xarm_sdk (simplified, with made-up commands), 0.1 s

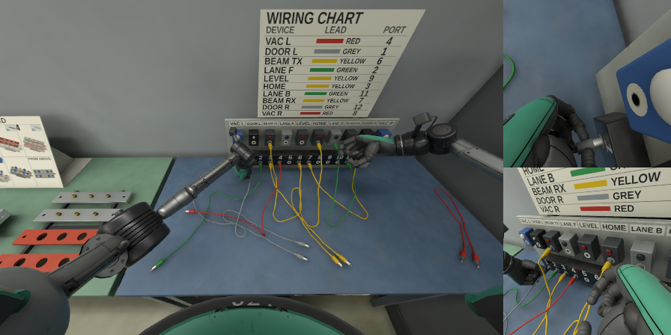R 484 -296 223, -22 72 -66, 97 25 -5, 12, tips 17 28 106, 17 66 108, 6 44 74, -10 41 66, -21 39 59. L 609 -3 68, 56 -57 -60, 0 -73 69, 2, tips 17 -35 106, 18 -59 108, 6 -44 67, -10 -41 60, -21 -40 53. Base. Head 0 45. Camera 88 0 596, 70 0 -72, 0 -100 0
right.set_servo_cartesian([484.3, -295.7, 223.0, -175.6, -48.7, 101.2])
right.set_gripper_position(105)
right.move_thumb(16.9, 27.9, 106.1)
right.move_index(17.3, 65.8, 108.1)
right.move_middle(6.5, 43.8, 74.0)
right.move_ring(-10.1, 40.6, 65.6)
right.move_little(-21.1, 39.4, 59.4)
left.set_servo_cartesian([608.6, -3.0, 68.2, 131.3, -23.8, 24.7])
left.set_gripper_position(15)
left.move_thumb(17.2, -34.6, 105.6)
left.move_index(18.5, -58.6, 107.9)
left.move_middle(6.4, -44.0, 66.8)
left.move_ring(-10.1, -41.4, 60.0)
left.move_little(-21.3, -40.5, 52.9)
base.move(0.0, 0.0, 0.0)
head.move(-0.1, 44.9)

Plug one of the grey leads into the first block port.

right.set_servo_cartesian([484.4, -295.8, 222.8, -175.6, -48.7, 101.2])
right.set_gripper_position(108)
right.move_thumb(16.3, 27.2, 106.7)
right.move_index(17.4, 66.4, 108.2)
right.move_middle(6.5, 43.8, 73.7)
right.move_ring(-10.2, 40.6, 65.5)
right.move_little(-21.4, 39.4, 58.8)
left.set_servo_cartesian([609.0, -2.7, 68.1, 131.4, -23.8, 24.7])
left.set_gripper_position(111)
left.move_thumb(18.2, -26.6, 107.6)
left.move_index(17.5, -66.6, 106.9)
left.move_middle(6.4, -43.0, 73.8)
left.move_ring(-10.2, -41.4, 63.0)
left.move_little(-20.6, -39.4, 58.6)
head.move(-0.1, 44.8)
